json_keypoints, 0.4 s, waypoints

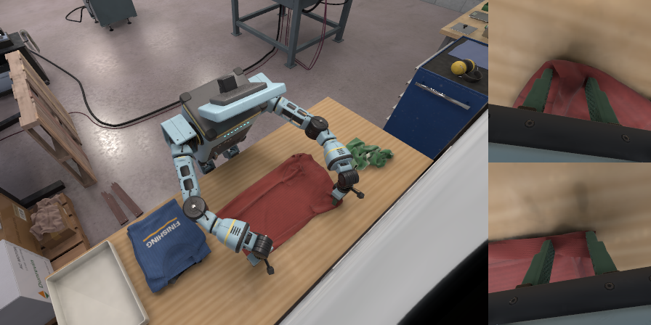R 625 -256 25, -9 0 -100, 1 -100 0, 43. L 664 263 23, 3 1 -100, 1 -100 -1, 44. Base. Camera 868 -492 1207, -48 36 -80, 63 78 -3
{"right": {"points": [636.0, -256.5, 144.2, 624.8, -224.4, 24.8, 625.2, -287.7, 24.5]}, "left": {"points": [660.9, 262.7, 142.8, 664.3, 231.3, 22.6, 663.8, 295.7, 23.0]}, "base": [0.0, 0.0, 0.000]}

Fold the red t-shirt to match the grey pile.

{"right": {"points": [636.1, -256.5, 139.8, 624.9, -224.5, 20.4, 625.2, -287.8, 20.2]}, "left": {"points": [661.1, 262.6, 137.7, 664.4, 231.2, 17.5, 663.9, 295.7, 17.9]}, "base": [-0.6, 0.0, 0.000]}
